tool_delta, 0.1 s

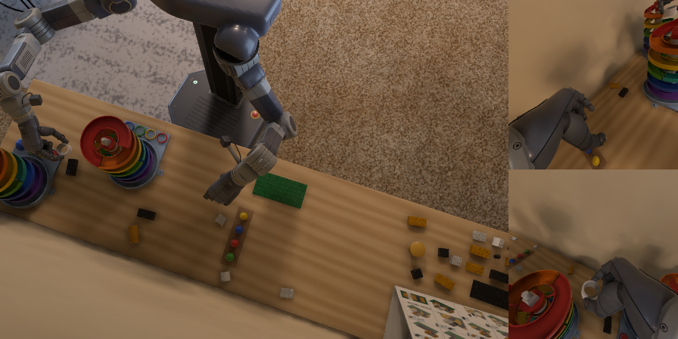R -588 1198 327, 46 88 -6, -18 2 -98, 19, tips 15 24 124, 16 71 125, 6 45 63, -10 43 55, -22 42 51. L -123 1250 214, -24 96 12, 69 9 72, 31, tips 15 -15 125, 14 -79 125, 6 -44 74, -10 -40 66, -21 -39 60. Base. Camera 2250, 0 98 21, 100 0 0

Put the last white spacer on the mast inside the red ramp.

R545477501498500504485t501511498i502489497m500500500r500500500l500500500 L500500500500500500501t500500500m500501499r500500500l500501499 B500500500
